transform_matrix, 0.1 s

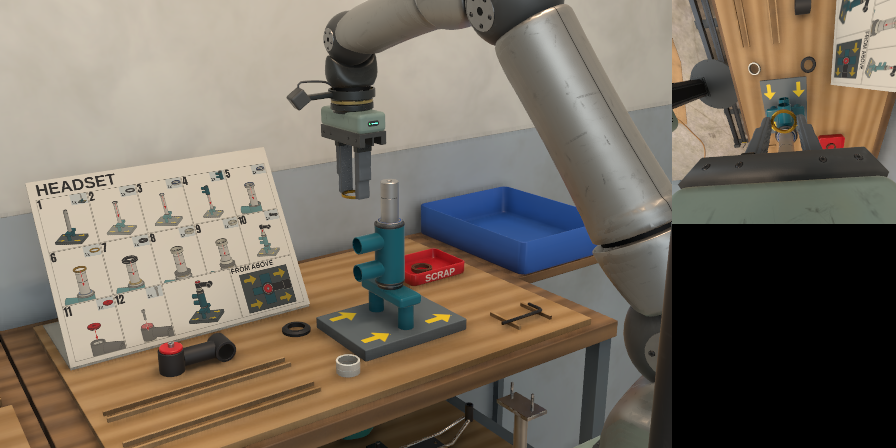R 591 38 265, 0 0 -100, 100 -1 0, 36. Camera -395 664 581, 82 -49 -30, -52 -85 -3
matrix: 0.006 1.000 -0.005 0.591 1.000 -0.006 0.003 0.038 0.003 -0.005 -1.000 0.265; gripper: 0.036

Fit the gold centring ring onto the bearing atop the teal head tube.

matrix: 0.006 1.000 -0.007 0.590 1.000 -0.006 0.002 -0.003 0.002 -0.007 -1.000 0.303; gripper: 0.026
